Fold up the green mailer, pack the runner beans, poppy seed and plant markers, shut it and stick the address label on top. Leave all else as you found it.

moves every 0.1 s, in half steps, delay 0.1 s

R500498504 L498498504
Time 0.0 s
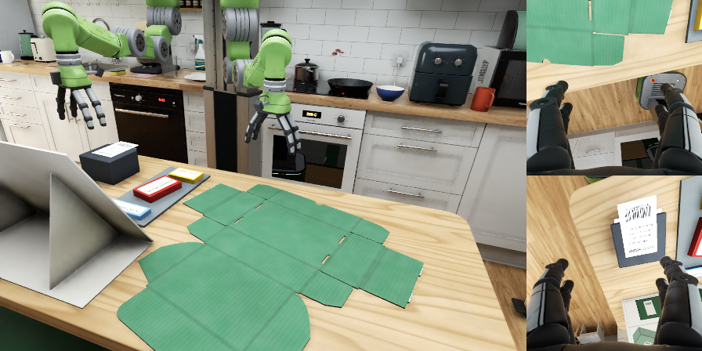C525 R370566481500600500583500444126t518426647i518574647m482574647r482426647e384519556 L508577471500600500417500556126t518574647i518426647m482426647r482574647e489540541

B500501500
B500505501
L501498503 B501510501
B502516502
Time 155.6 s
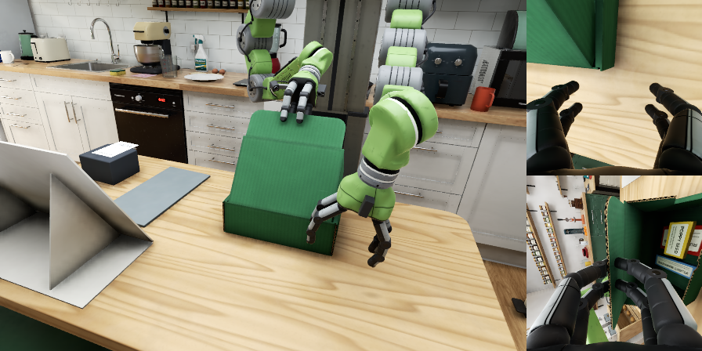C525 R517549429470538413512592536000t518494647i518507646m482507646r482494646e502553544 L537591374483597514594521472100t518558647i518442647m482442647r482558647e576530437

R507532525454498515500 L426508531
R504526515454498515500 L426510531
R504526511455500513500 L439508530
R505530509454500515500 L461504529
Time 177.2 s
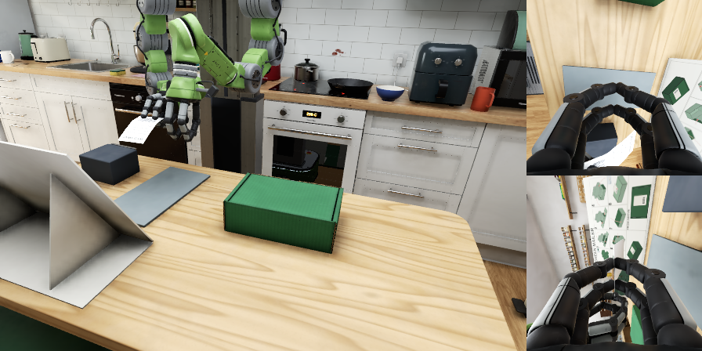C525 R422562474470513405504599513000t518495645i518506645m482505645r482495645e396561595 L448568454493597477472476407000t519507644i518497643m482495643r482505643e486542529

Lr500503501
hold
Lt500493497i500510495m500510495r500490495
Lt500484492i500522487m500522487r500478488
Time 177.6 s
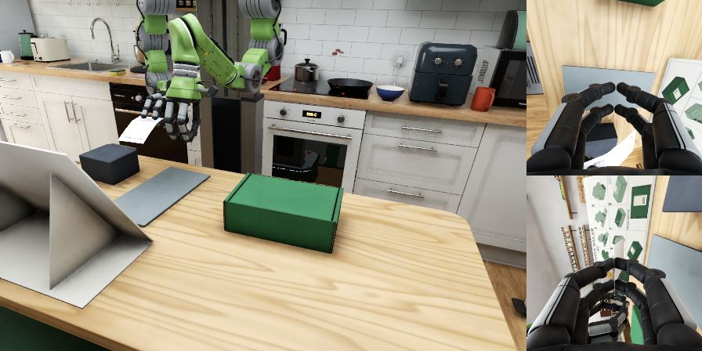C525 R422562474470513405504599513000t518495645i518506645m482505645r482495645e396561595 L448568454493597477472476407000t519510644i518494645m482492645r482508644e486542529

Lt500482491i500525484m500525485r500475485
Lt500490495i500515492m500515492r500485492 B500501500
Lt500498499i500505498m500505498r500495498 B501505500
Lt500503501i500498501m500497501r500503501 B501512500
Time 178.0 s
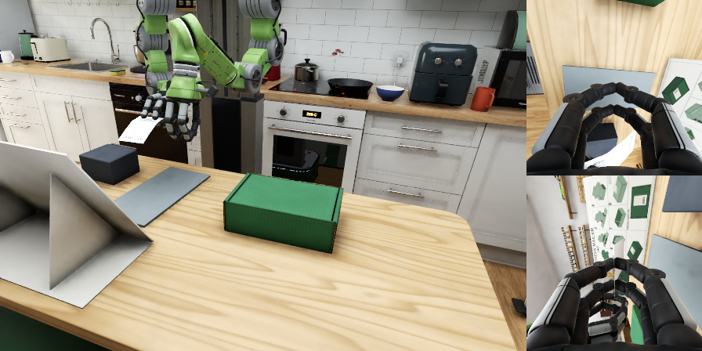C525 R423562473470513405504599513000t518495645i518506645m482505645r482495645e396561595 L448568454493597477472476407000t519507643i518496644m482495643r482505643e486542528

Lt500503501i500498501r500503501 B502521500
Li500498501r500502501 B503529499
Lt500495499i500506498m500507498r500494498 B504536499
Lt500486494i500518490m500519491r500481491 B504543499
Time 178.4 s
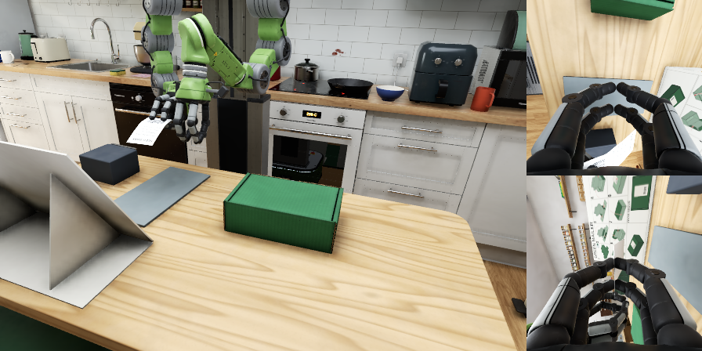C525 R431562469470513406504599513000t518495645i518506645m482505645r482495645e404561591 L457568449493597477471476407000t519510644i518494645m482492644r482508644e493542525

Lt500481490i500526483m500526484r500474484 B505548499
Lt500489494i500517490m500516491r500484491 B506553499
Lt500497498i500507497m500506497r500494497 B506558499
Lt500503501i500498501m500498501r500502501 B506561499
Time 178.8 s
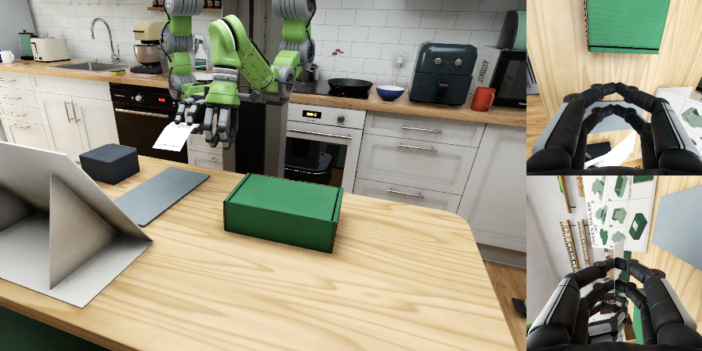C525 R451562460470513406504599513000t518495645i518506645m482505645r482495645e423561582 L477568440493597477471476407000t519507644i518497644m482495643r482505643e512542516

Lm500497501r500502501 B506562499
Li500498501m500498501 B506564499
Lt500496498i500505497m500506497r500495497 B507564499
Lt500487493i500518490m500518490r500482490 B507563499
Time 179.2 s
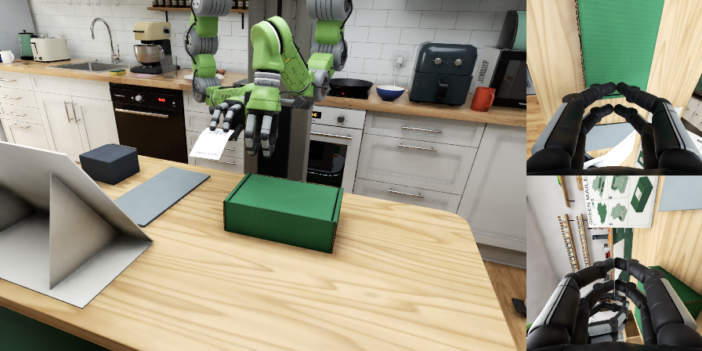C525 R477562448470513406504599513000t518495645i518506645m482505645r482495645e448561571 L502568428493597477471476407000t519510645i518495645m482492645r482507644e537542504

Lt500481490i500526483m500526484r500474484 B506560499
Lt500486493i500520488m500520489r500480489 B506557498
Rt500519488i500474484r500526484 Lt500493497i500510495m500511495r500490495 B506553499
Lt500501500i500501500m500501500r500500501 B505548499
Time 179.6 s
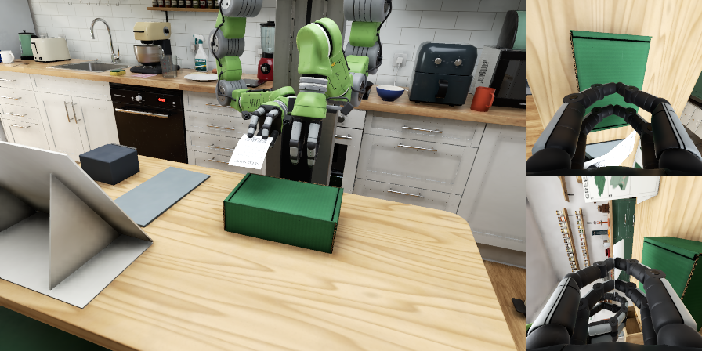C525 R500562437469513406504599513000t518495645i518506645m482505645r482495645e472561560 L526568417492597477471476408000t519507644i518497643m482494643r482505643e561542493

Lt500503501i500497502m500497502r500504502 B504541499
Lm500497501 B503535499
B502528500
Lt500491496i500512494m500512494r500488494 B502520500
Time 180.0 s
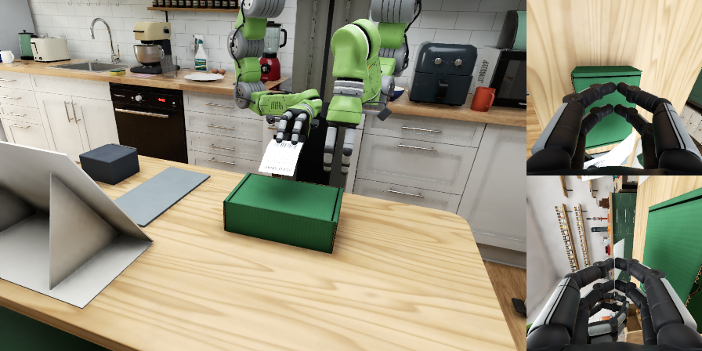C525 R516562430469513406504599513000t518496645i518506645m482505645r482495645e489561552 L542568409492597477470476408000t519510645i518494645m482492645r482508645e578542485

Lt500483491i500524485m500524486r500476486 B502511500
Lt500482491i500525484m500525485r500475485
Lt500490495i500515491m500515492r500485492
Lt500498499i500505498m500505498r500495498
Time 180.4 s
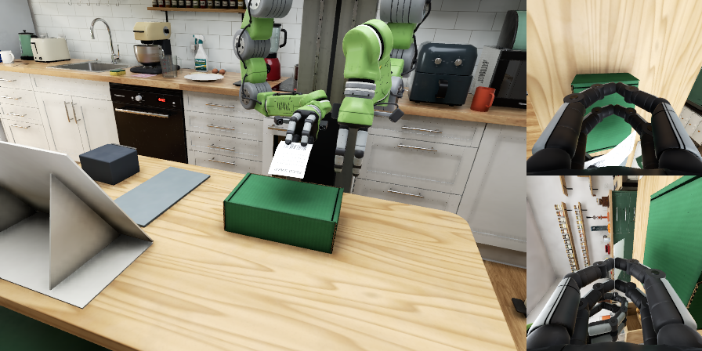C525 R520562428469513406504599513000t518496645i518506645m482505645r482495645e494561550 L545568407492597477470476408000t519507644i518497644m482495643r482505643e583542482

Lt500503501i500497501m500497501r500503501
Lm500497501r500503501
hold
Lt500495498i500508497m500507497r500493497
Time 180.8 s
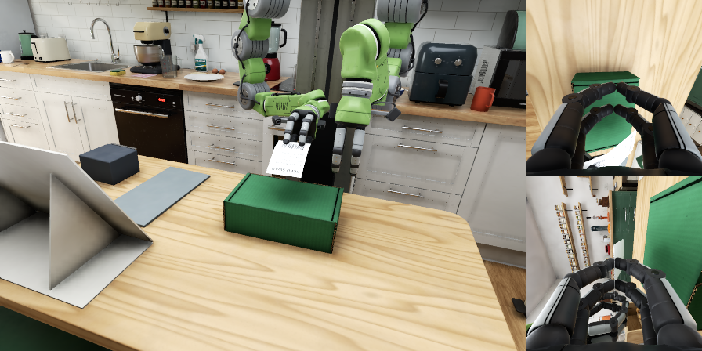C525 R519562428469513406504599513000t518496645i518506645m482505645r482495645e494561550 L545568408493597477470476408000t519510644i518494645m482492644r482508644e583542482

Lt499486493i500520489m500520490r500480490
Lt499481490i500526483m500526484r500474484
Lt500486493i500519488m500519489r500481489
Lt500494497i500510495m500510496r500490496
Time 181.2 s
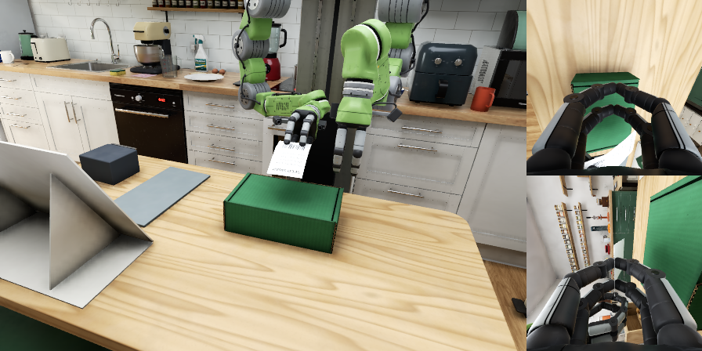C525 R519562428469513406504599513000t518496645i518506645m482505645r482495645e494561550 L545568408493597477470476408000t518507644i518497644m482495643r482505643e583542482

Lt500501500i500500501m500500501r500500501
Lt500503500i500497501m500497501r500503501
Lt500502501
hold
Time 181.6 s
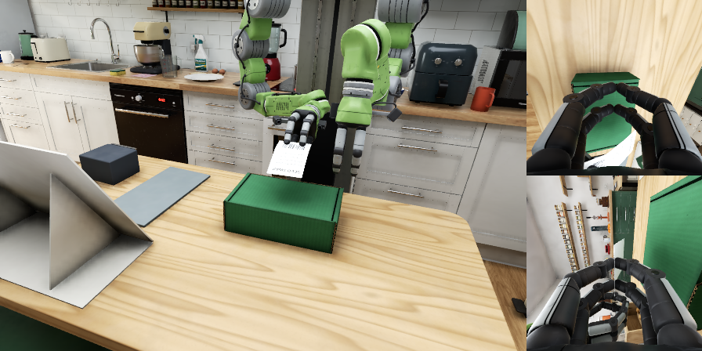C525 R519562428469513406504599513000t518496645i518506645m482505645r482495645e494561550 L545568408493597477470476408000t518510644i518495645m482492644r482507644e583542482

Lt500491496i500512494m500512494r500488494
Lt500482491i500524486m500524487r500476487
Lt500481490i500525484m500526485r500475485
Lt500489495i500516491m500516492r500485492
Lt500497499i500506498m500506498r500494498
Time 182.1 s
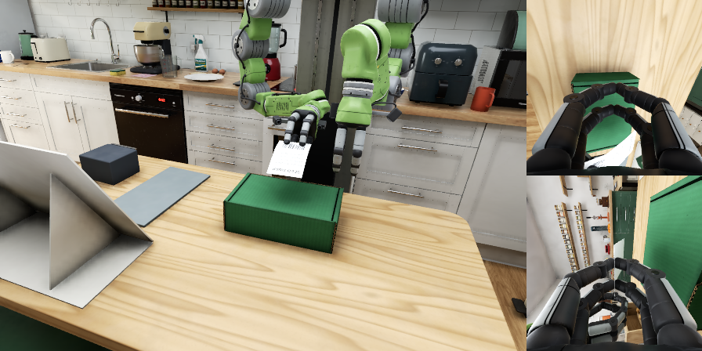C525 R519562428469513406504599513000t518496645i518506645m482505645r482495645e494561550 L545568408493597477470476408000t518507644i518497644m482495643r482505643e583542482

Lt500503501i500497502m500497502r500503502
Lm500497501r500503501
R503518497508500497500 L490500487508500497500
R509548489520500494500 L476504465520500494500t500495498i500506497m500506497r500494497
R512562483527498492500 L461506459526500491500t500486493i500519489m500519490r500481490
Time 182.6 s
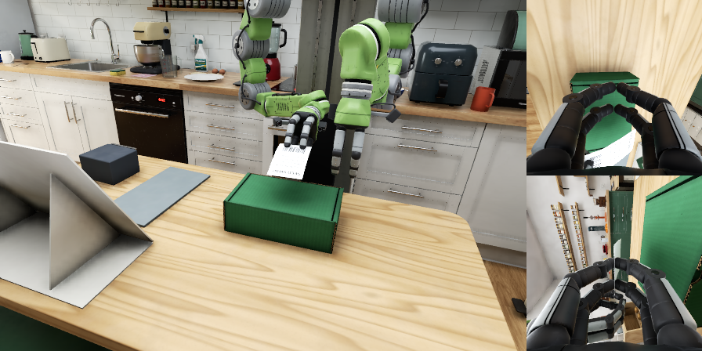C525 R520565428469518407506598517000t518496645i518506645m482505645r482495645e495561549 L543568406494598482470481407000t518510645i518494645m482492645r482508644e582541480

R512558483527498492500 L449510467525500493500t500481489i500527482m500527483r500473483
R507542490524500491500 L433514488517500496500t500489494i500517490m500516491r500484491
R503522499520500494500 L422520514t500497498i500506497m500506497r500494497
R501510507518498495500 L420528529t500503501i500498501m500497501r500503501
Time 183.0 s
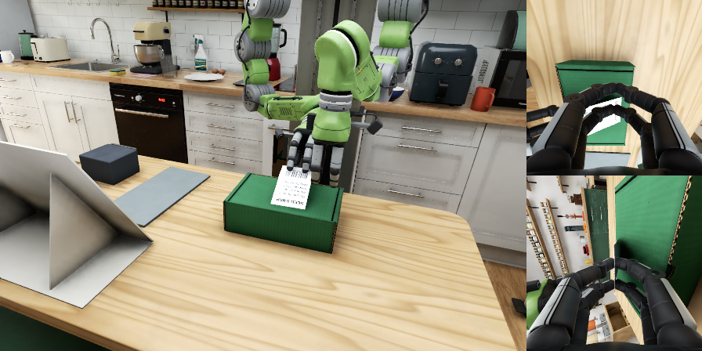C525 R522577424471537412512593535000t518496645i518506645m482505645r482495645e498561545 L531572400499600498470498405000t518507643i518497644m482495643r482505643e572532465

R501504507513498495500 L424538530i500498501
R501502503508500497500 L443548521r500502501
L469554511t500496499i500505498m500506498r500494498
L489548504t500487494i500518490m500519491r500481491
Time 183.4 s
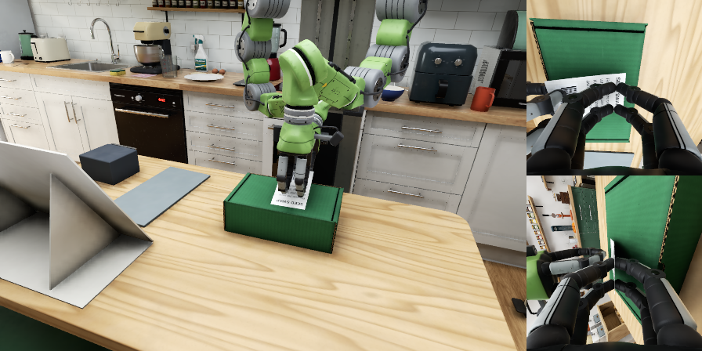C525 R522579425473545415514589543000t518496645i518506645m482505645r482495645e499560543 L517581406500600497470497405000t518510644i518495645m482492644r482508644e564535465

L498536504t500481490i500526483m500527484r500473484
L501522503t500489494i500516490m500516491r500483491
Lt500489495i500517491m500517491r500483491
R501496503 Lt500483491i500525485m500525485r500475485
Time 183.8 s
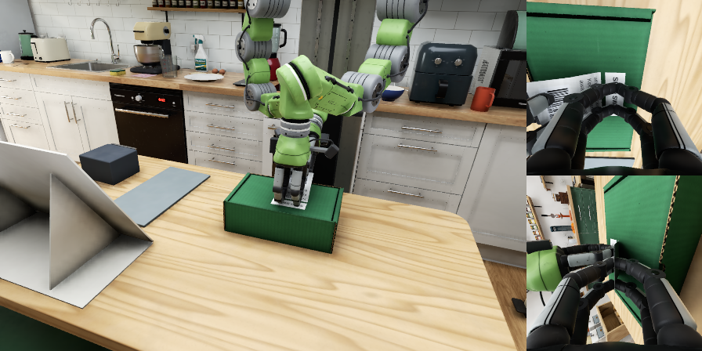C525 R522579424473545415514589543000t519496645i518506645m482506645r482495645e499560543 L515586405499600496470496405000t519507643i518497643m482495643r482505643e564539466

L502514505m500526485
Rt500518489i500475485r500525485 Lt500482491i500526484r500474485
Rt500509495i500487494m500486493r500513494
Rt500499500i500499500m500500501r500501500 Lm500526485
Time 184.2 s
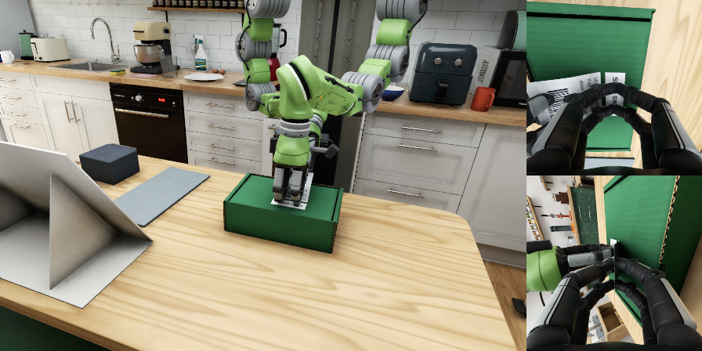C525 R522579424473546415514589543000t519495645i518506645m482506645r482495645e500560543 L515586405499600496470496405000t519506643i518497643m482495643r482505643e564539466

Ri500501500m500501500r500499500 Lt500482491i500527484r500474485
Rt500499500i500502500m500501500r500499500 Lt500481491m500527485
Rt500498499i500502499m500501499r500499499 Lr500473484
Rt500497499i500503499m500502499r500497499 Li500528483
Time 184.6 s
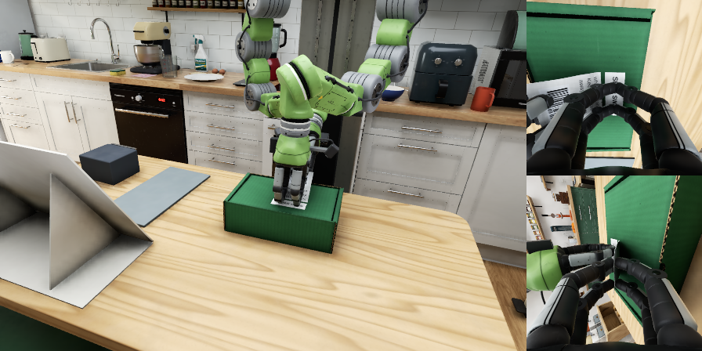C525 R522579425473545415514589543000t519493645i518508646m482508646r482493646e499560543 L515586405499600496470496405000t519506644i518497644m482495644r482505644e564539466

Rt500490501i500510500m500510500r500490500 Lm500527484
Rt500485502i500518500m500515501r500484501
Rt500482502i500524500m500519501r500481502
Rt500486501i500523499r500485501 Lt500481490
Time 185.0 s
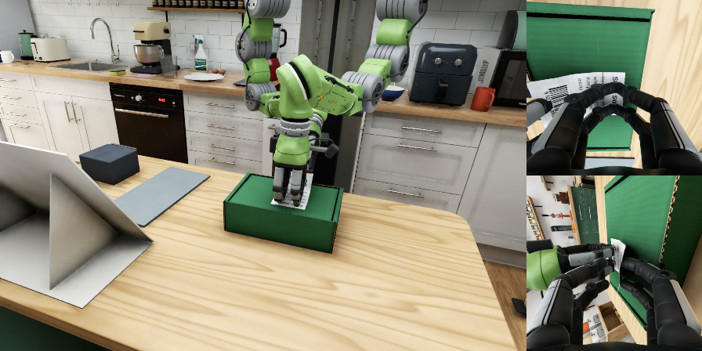C525 R522579425473545415514589543025t519480646i518521646m482519646r482481646e499560543 L515586405499600496469495405000t519506644i518497644m482495644r482505644e564539466

Rt500492500i500517499m500508500
Ri500510499
hold
Ri500506500m500501500
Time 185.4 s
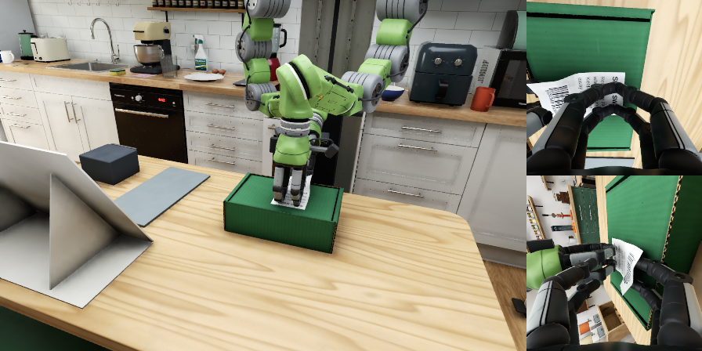C525 R522578424473545415514589543050t519469647i518536645m482530647r482469647e500560543 L515586405499600496470496405000t519506644i518496644m482495644r482505644e564539466

Ri500505501
R500504504i500503501
hold
R500504504i500502501
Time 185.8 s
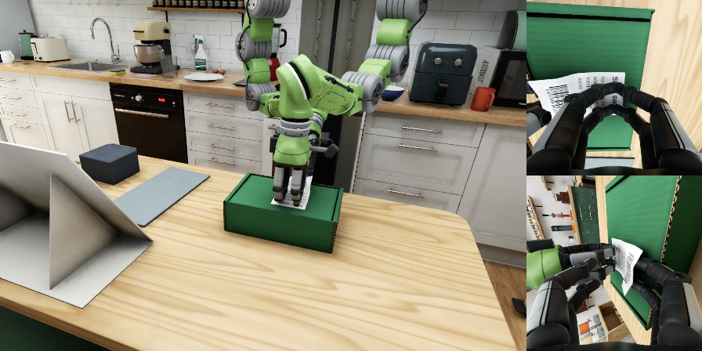C525 R522578425473545415514589543050t519469647i518535646m482531647r482469647e500560543 L515586405499600496470495405000t519506644i518497644m482495644r482505644e564539466

R500502504i500501501
R500502504i500501501
R500502504i500501501
R500500504i500500501
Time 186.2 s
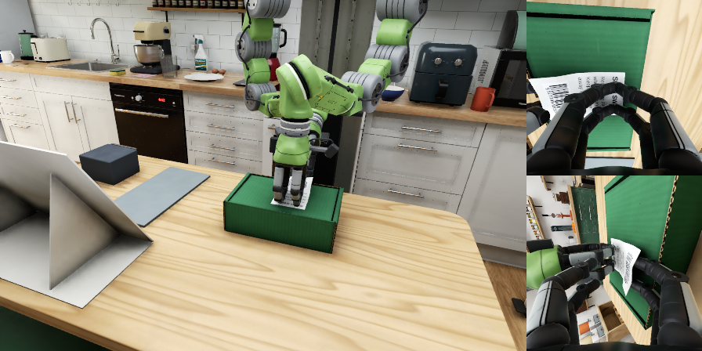C525 R522579425473545415514589543049t519469647i518534647m482530647r482469647e499560543 L515586405499600496470496405000t519506644i518496644m482495644r482505644e564539466

R500500504
Ri500499500
R501500503i500499499m500502500
R502500505i500499499
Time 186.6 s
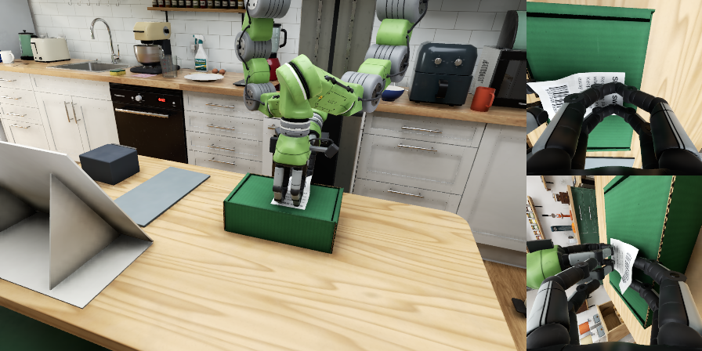C525 R522579426473545415514589543048t519469647i518533648m482529646r482469647e499560544 L515586405499600496470496405000t519506644i518496644m482495644r482505644e564539466

Ri500498499
Rm500503500
R501500503m500504501
hold
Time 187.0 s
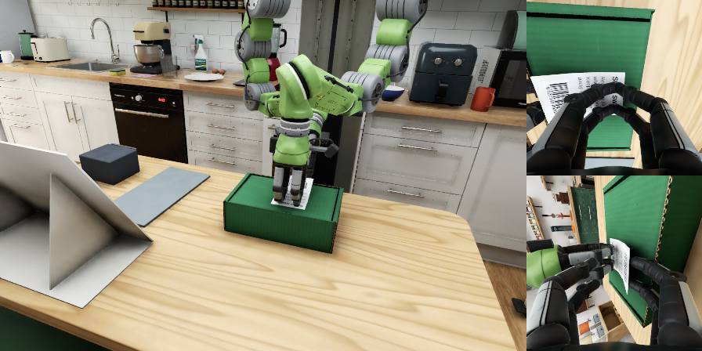C525 R522579426473545415514589543046t519469647i518532647m482529646r482469647e499560544 L515586405499600496470495405000t519506644i518496644m482495644r482505644e564539466

R501500503m500505501
R501500503
R501500503
R501500503
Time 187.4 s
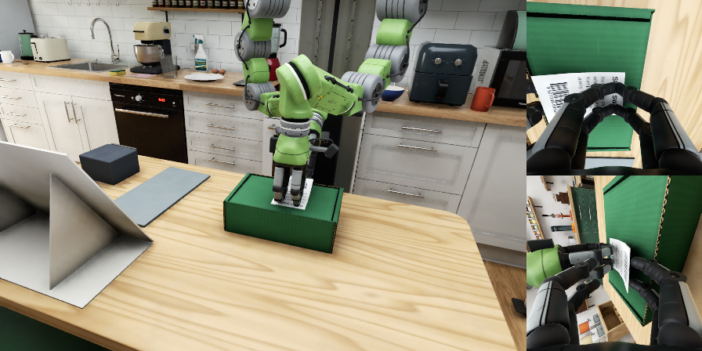C525 R522579427473545415514589543046t519469647i518531647m482530647r482469647e499560544 L515586405499600496470495405000t519506644i518496644m482495644r482505644e564539466

R501500503
R501500503m500505500
R501500503
R501500503
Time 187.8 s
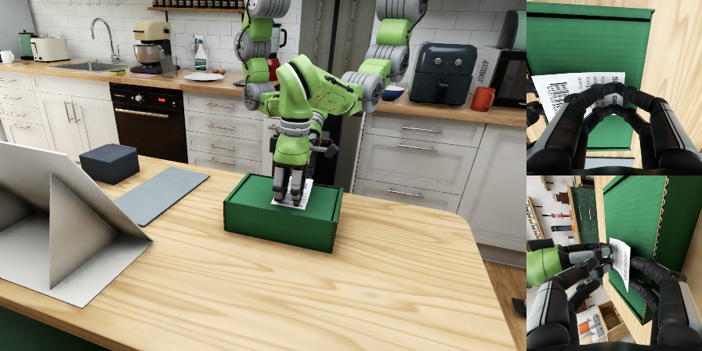C525 R523578427473545415514589543046t519469647i518531647m482531647r482469647e498560544 L515586405499600496470495405000t519506644i518496644m482495644r482505644e564539466

R501500503
R501500503
hold
R499500502m500502500
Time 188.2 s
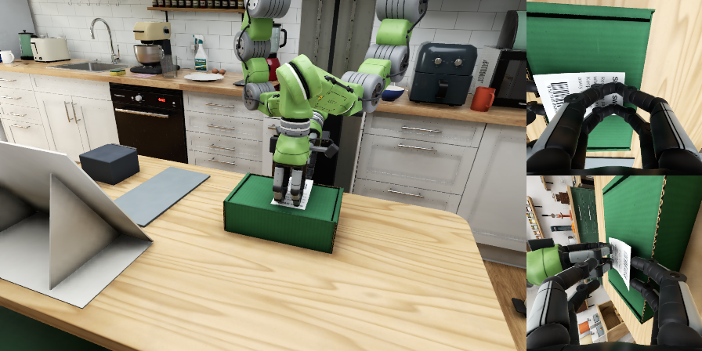C525 R523578428473545415514589543046t519469647i518531647m482533647r482469647e498560545 L515586405499600496470495405000t519506644i518496644m482495644r482505644e564539466

R499500502
R501500503
Rm500500499
R501500503
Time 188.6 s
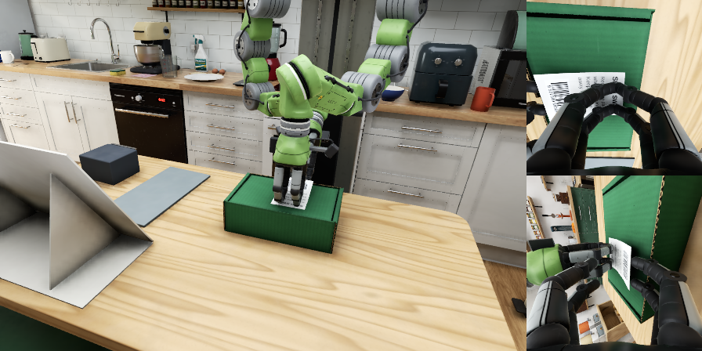C525 R523578428473545415514589543046t519469647i518531647m482533647r482469647e498560545 L515586405499600496470495405000t519506644i518496644m482495644r482505644e564539466

Rm500499500
R501498503m500498500
R501498503
R501500503m500499500
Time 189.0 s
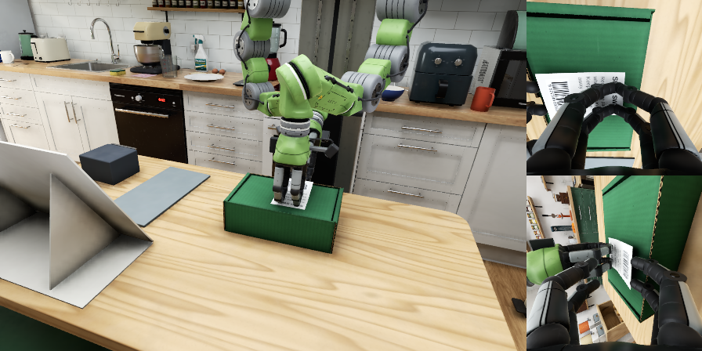C525 R523578429473545415514589543046t519469647i518531647m482532646r482469647e498560545 L515586405499600496470496405000t519506644i518496644m482495644r482505644e564539466

R501500503
hold
R501500503
R501500503
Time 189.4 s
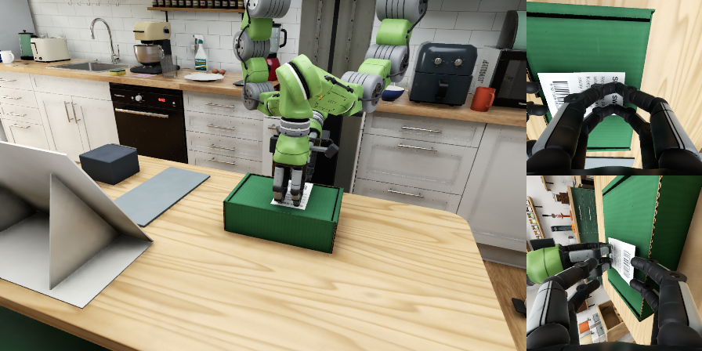C525 R523578429473545415514589543046t519469647i518531647m482531646r482469647e498560545 L515586405499600496470495405000t519506644i518496644m482495644r482505644e564539466

hold
R501498503
hold
R501500503
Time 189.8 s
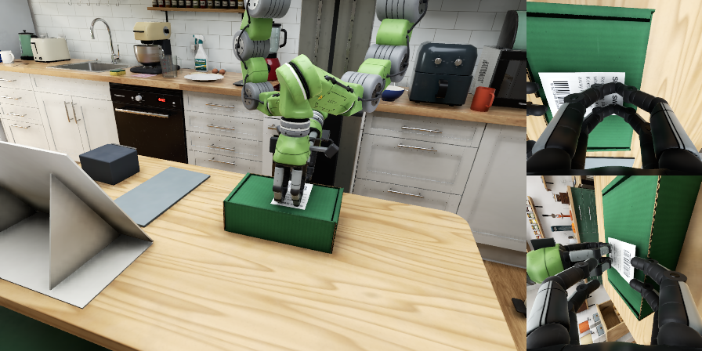C525 R523578429473545415514589543046t519469647i518531647m482531646r482469647e497560546 L515586405499600496470496405000t519506644i518496644m482495644r482505644e564539466

hold
hold
hold
hold
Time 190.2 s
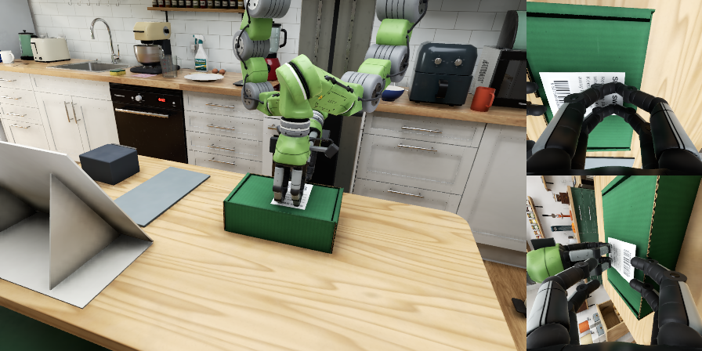C525 R523578430473545415514589543046t519469647i518531647m482531646r482469647e497560546 L515586405499600496470495405000t519506644i518496644m482495644r482505644e564539466

hold
hold
R501498498
hold
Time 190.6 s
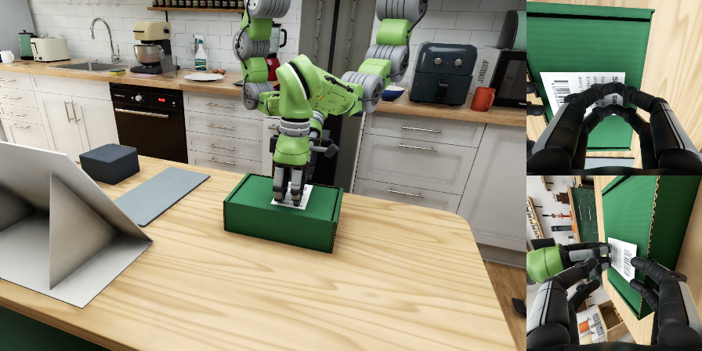C525 R523578430473545415514589543046t519469647i518531647m482531646r482469647e497560546 L515586405499600496470495405000t519506644i518496644m482495644r482505644e564539466

R500500500
hold
R496498505503500499500
R485486520512500497500
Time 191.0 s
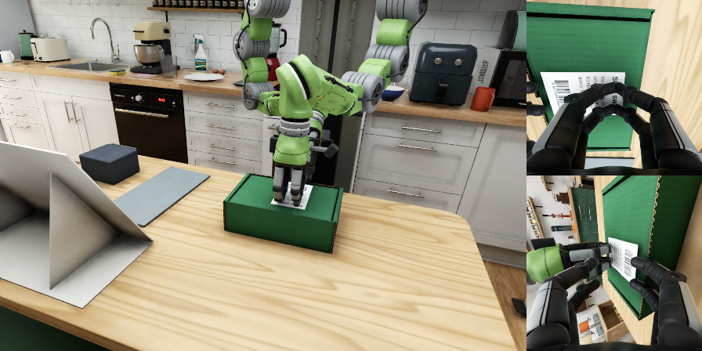C525 R523578430473545415514589543046t519469647i518531647m482531646r482469647e497560546 L515586405499600496470496405000t519506644i518496644m482495644r482505644e564539466

R470478528523500492500
R443482515527500492500
R423490493527500492500
R414496478526500491500
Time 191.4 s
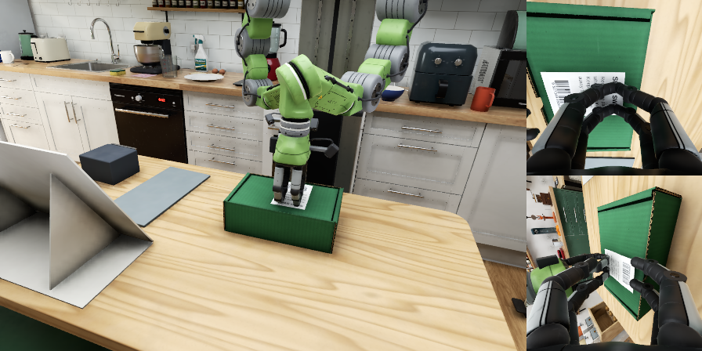C525 R514575433476560424518580557046t519469647i518531647m482531646r482469647e497558548 L515586405499600496470495405000t519506644i518497644m482495644r482505644e564539466

R419500471522500494500
R434514461514502497500
R455528454
R476536470
